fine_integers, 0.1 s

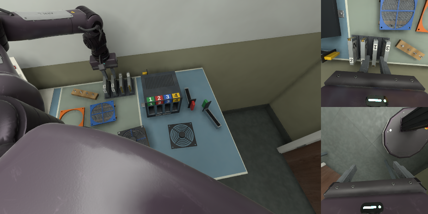R 63 -367 770, 0 0 -100, 0 100 0, 110. L 447 503 915, 0 0 -100, -62 78 0, 28. Base. Head 29 60. Camera 110 33 1502, 44 24 -87, 48 -88 0
6328,-36696,76974,0,-31397,25,11000,44718,50265,91476,-10329,29639,-27,2836,0,0,0,4976,10446

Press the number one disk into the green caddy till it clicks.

6388,-36671,76977,1,-31405,16,11000,44751,50348,89113,-10471,29622,-28,2836,-11,-25,-1,4978,10443
